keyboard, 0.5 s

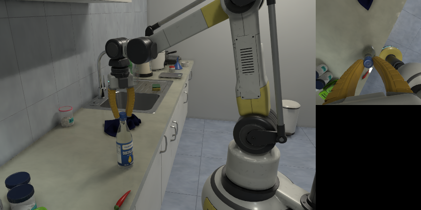R -139 390 914, 0 100 0, 93 0 38, 26. Camera 618, 0 35 94, 100 0 0

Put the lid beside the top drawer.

> r9 q24 x6
